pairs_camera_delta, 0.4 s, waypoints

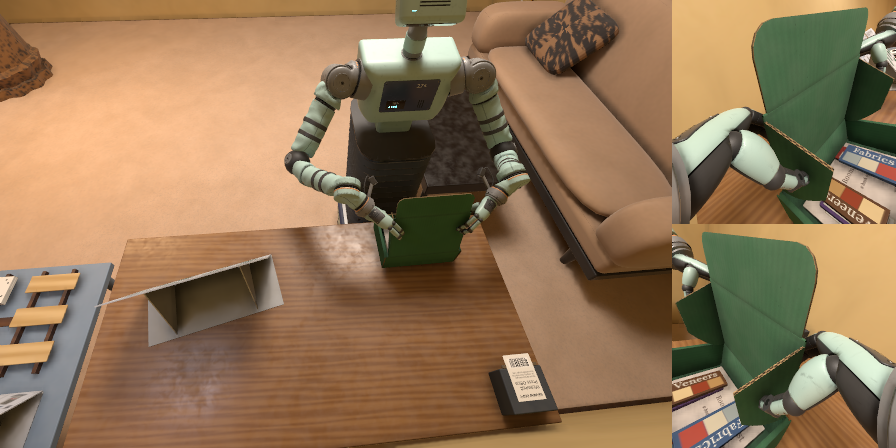R 184 16 973, 52 38 76, 52 56 -64, 44, tips 12 11 104, 18 69 105, 3 67 105. L 399 -3 989, -56 47 68, 32 -64 70, 44, tips 12 -12 105, 18 -69 105, 3 -67 105. Base. Camera 1769, 2 -54 -84

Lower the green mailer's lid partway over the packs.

R: position x=-5 y=-6 z=+44 rotation rx=-3.6 ry=+0.8 rz=-2.7 grip=-2 thumb thumb_x=+3 thumb_y=+1 thumb_z=+1 index index_x=+0 index_y=-2 index_z=+0 middle middle_x=+0 middle_y=+0 middle_z=+0 | L: position x=-2 y=-6 z=+44 rotation rx=-4.1 ry=-0.5 rz=+2.0 grip=-1 thumb thumb_x=+3 thumb_y=+0 thumb_z=+0 index index_x=+0 index_y=+1 index_z=+0 | base forward=+0 left=+0 turn_left=+0.0
